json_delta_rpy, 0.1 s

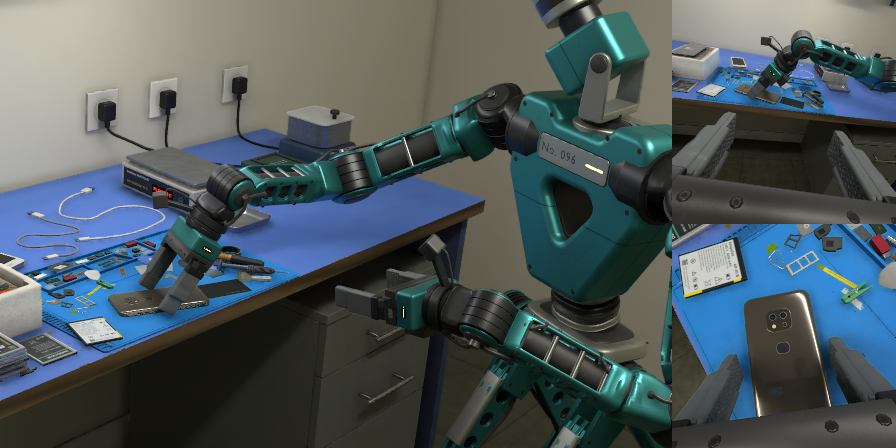R 634 -328 781, 55 -2 -84, -4 -100 0, 88. L 466 24 919, 24 -95 -18, -97 -24 1, 94. Camera 1298 1213 1559, -51 -79 -35, -86 51 10

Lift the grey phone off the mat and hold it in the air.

{"right": {"grip": 0.70}}
